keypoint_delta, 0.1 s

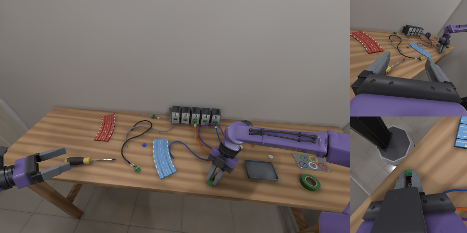R 149 586 284, -33 87 -37, -74 0 68, 19. L -398 474 303, 76 22 60, 64 -19 -74, 94. Base. Camera 1415, 0 67 74, 100 0 0

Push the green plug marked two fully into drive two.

R474497489494500505520499477 L500500500 B500500500
